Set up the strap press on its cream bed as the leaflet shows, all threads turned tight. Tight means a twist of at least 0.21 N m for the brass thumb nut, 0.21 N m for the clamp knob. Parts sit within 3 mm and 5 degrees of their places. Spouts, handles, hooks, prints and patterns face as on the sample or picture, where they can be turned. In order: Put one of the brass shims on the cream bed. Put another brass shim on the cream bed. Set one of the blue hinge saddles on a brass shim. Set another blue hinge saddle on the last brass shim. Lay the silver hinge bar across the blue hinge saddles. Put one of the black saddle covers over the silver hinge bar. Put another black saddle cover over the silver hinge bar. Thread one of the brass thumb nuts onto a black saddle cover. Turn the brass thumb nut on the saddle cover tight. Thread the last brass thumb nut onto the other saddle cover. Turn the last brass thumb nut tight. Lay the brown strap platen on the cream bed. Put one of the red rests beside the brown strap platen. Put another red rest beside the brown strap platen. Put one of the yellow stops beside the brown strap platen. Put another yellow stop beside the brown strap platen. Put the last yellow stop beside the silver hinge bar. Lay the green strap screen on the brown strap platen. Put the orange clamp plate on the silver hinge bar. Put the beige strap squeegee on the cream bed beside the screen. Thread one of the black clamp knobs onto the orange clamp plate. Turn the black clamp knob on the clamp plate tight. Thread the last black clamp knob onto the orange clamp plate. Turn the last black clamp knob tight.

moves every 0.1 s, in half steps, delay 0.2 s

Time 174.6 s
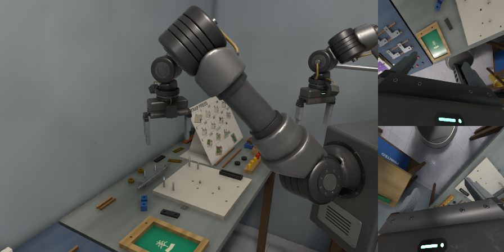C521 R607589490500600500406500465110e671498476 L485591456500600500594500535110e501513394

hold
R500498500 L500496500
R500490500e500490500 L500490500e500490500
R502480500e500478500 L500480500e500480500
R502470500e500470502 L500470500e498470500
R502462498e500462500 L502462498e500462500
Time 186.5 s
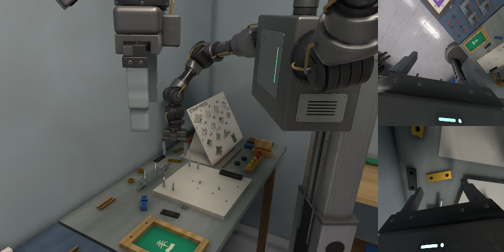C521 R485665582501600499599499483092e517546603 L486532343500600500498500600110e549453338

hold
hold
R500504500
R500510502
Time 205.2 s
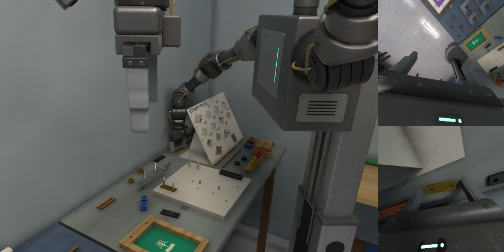C521 R488675616500600500438500422089e527558605 L486532343500600500498500600110e549453338

R500502500500500500490
R500502500500500500490
R500502500500500500490
hold
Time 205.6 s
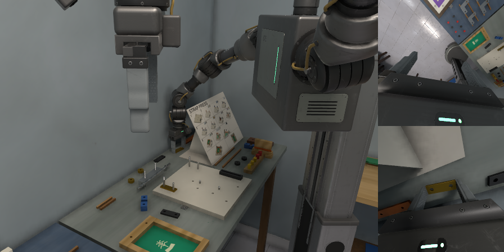C521 R488675616500600500438500422070e527558605 L486532343500600500498500600110e549453338

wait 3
R500490500
R500476498
R496462485
R489456468
R473468441
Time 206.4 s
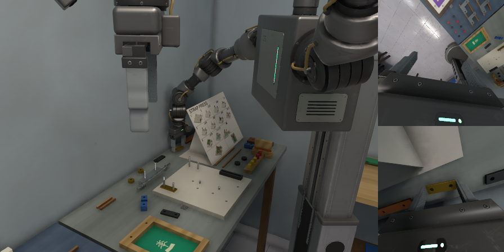C521 R488672615500600500438500422070e528556606 L486532343500600500498500600110e549453338

R459484416500498500500
R457482404500482498500
R463468403500462498500
R483454406498438500500e473472493
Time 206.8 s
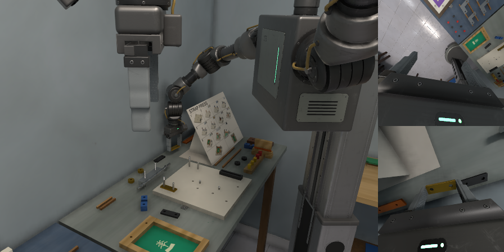C521 R482666601500600501440500420070e526552607 L486532343500600500498500600110e549453338

R504446412498420500500e482464501
R525448421500414500500e491468505
R534454427500412500500e495474505
R546466433498414500500e497480504
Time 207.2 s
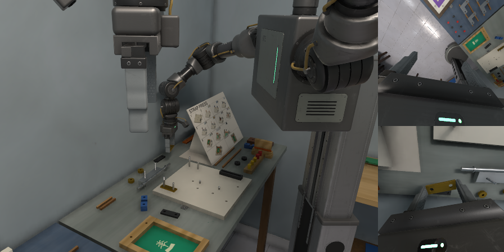C521 R479656580500600500486500401070e520547605 L486532343500600500498500600110e549453338

R555476436498414498500
R568492442500414500500
R577510454500420500500
R572524467500434500500
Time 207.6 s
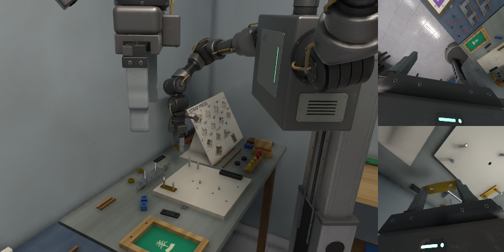C521 R490649566500600500550500413070e520543606 L486532343500600500498500600110e549453338

R560532482500450500500
R542530491498466498500
R527522498498480498500
R512510500
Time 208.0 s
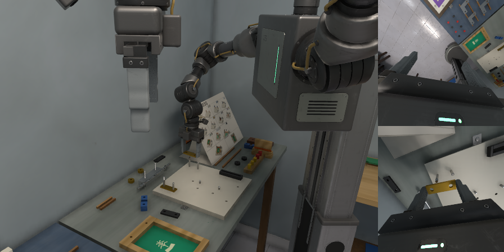C521 R505654560500600500583500445070e522547606 L486532343500600500498500600110e549453338

hold
R500500500500500500500
R500500500
hold
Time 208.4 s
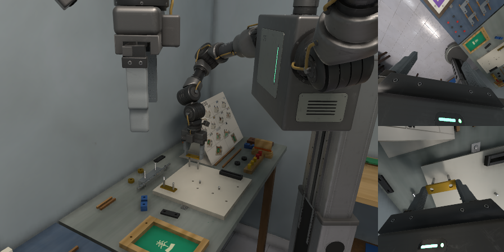C521 R507657560500600500587500450070e523548606 L486532343500600500498500600110e549453338

R502502502
R504506503
R502508502
R500506500
R500506500
